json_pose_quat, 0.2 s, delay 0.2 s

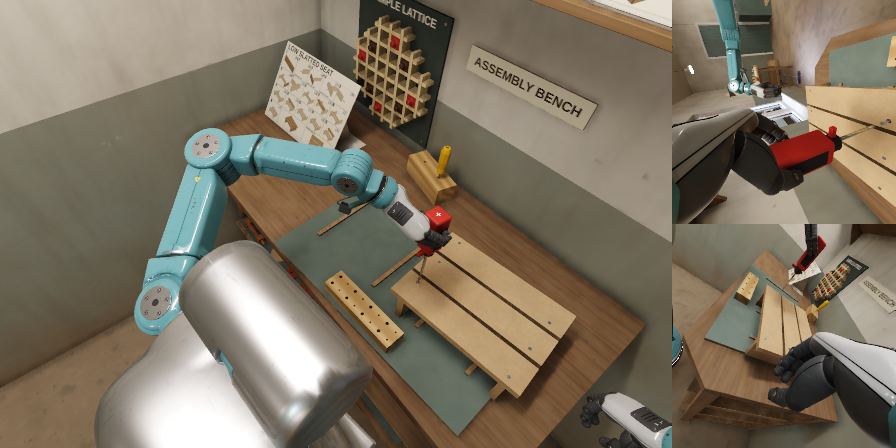R 451 -397 203, 0 0 -100, 51 86 0, 17, tips 15 30 124, 24 63 125, 7 63 125. L 539 32 329, 75 -25 -61, 34 94 4, 36, tips 15 -21 124, 24 -73 126, 6 -71 125. Base. Camera 21 -173 959, 47 44 -77, 68 -73 0
{"right": {"position": [0.451, -0.397, 0.203], "rotation": [0.001, 0.265, 0.964, 0.001], "gripper": 0.017, "thumb": [0.015, 0.030, 0.124], "index": [0.024, 0.063, 0.125], "middle": [0.007, 0.063, 0.125]}, "left": {"position": [0.539, 0.032, 0.329], "rotation": [0.437, 0.164, 0.883, -0.061], "gripper": 0.036, "thumb": [0.015, -0.021, 0.124], "index": [0.024, -0.073, 0.126], "middle": [0.006, -0.071, 0.125]}, "base": [0.000, 0.000, 0.000]}

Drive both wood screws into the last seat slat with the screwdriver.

{"right": {"gripper": 0.018}, "left": {"position": [0.538, 0.032, 0.323], "rotation": [0.436, 0.163, 0.883, -0.057], "gripper": 0.020, "thumb": [0.020, -0.057, 0.111], "index": [0.021, -0.052, 0.120], "middle": [0.006, -0.053, 0.118]}}
